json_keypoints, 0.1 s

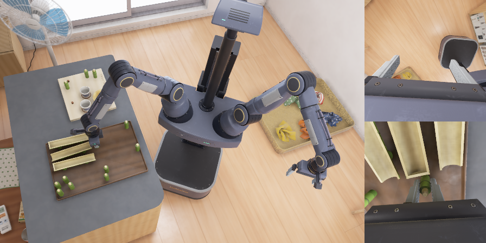R 355 -495 44, 0 0 -100, -86 -51 0, 22. L 306 498 275, 0 0 -100, 0 -100 0, 110. Camera 938 -37 1509, -51 -4 -86, -27 95 12
{"right": {"points": [355.1, -495.2, 163.9, 373.6, -484.3, 43.9, 336.9, -505.8, 43.9]}, "left": {"points": [306.7, 497.6, 394.7, 306.5, 432.5, 274.8, 306.5, 562.5, 274.7]}}

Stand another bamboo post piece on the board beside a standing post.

{"right": {"points": [355.3, -495.1, 164.1, 364.1, -489.9, 44.1, 346.8, -500.0, 44.1]}, "left": {"points": [307.0, 497.7, 394.7, 306.8, 432.5, 274.8, 306.7, 562.5, 274.6]}}
